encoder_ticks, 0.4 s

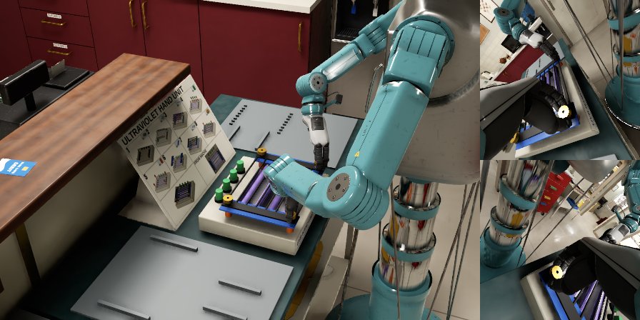R joints 41 30 -79 93 79 -58 -66, 285 -47 117, 0 0 -100, -45 90 0, 25, tips 14 27 124, 24 67 125, 6 66 125. L joints 10 56 -49 109 69 -42 -45, 285 207 118, 0 1 -100, -25 97 1, 24, tips 15 -28 124, 24 -67 125, 6 -67 125. Torso joints 464. Base. Camera -67 1319 1070, 33 -76 -56, -92 -39 -2
2512,2386,1152,3109,2945,1391,1300,25,14,27,124,24,67,125,6,66,125,2165,2685,1487,3292,2830,1570,1533,24,15,-28,124,24,-67,125,6,-67,125,464,0,0,2048

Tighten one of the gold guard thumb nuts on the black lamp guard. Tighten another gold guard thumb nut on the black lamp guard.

2624,2208,1061,2893,3061,1106,822,24,14,26,124,24,67,126,6,66,125,1833,2483,1780,3424,2232,1511,2176,23,15,-28,124,24,-66,125,6,-67,125,465,0,0,2048
